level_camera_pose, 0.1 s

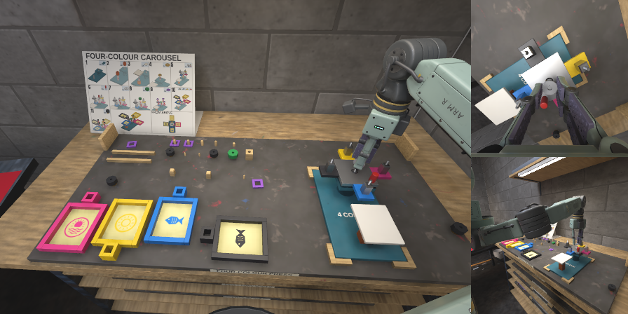R 320 397 421, 0 100 0, 56 0 83, 25. Base. Camera 553, 0 68 73, 100 0 0
R580599355500600500556500583025 B500500500

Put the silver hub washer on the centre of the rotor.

R580601355500600500556500583000
